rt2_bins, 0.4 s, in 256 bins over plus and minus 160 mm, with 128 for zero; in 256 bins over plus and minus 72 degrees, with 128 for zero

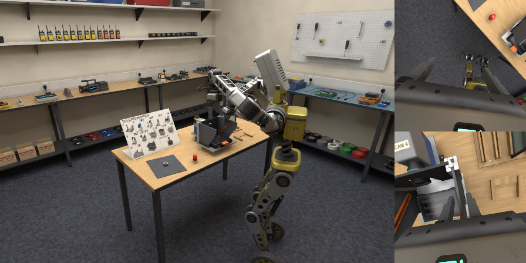R 433 -233 202, 30 -16 -94, -46 -89 0, 29. L 350 300 437, 0 0 -100, 0 -100 0, 110. Base. Camera -51 1502 874, 36 -85 -39, -92 -38 -1

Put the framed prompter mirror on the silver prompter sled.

0 142 85 162 128 128 128 188 128 128 128 128 128 128 0 128 128 128
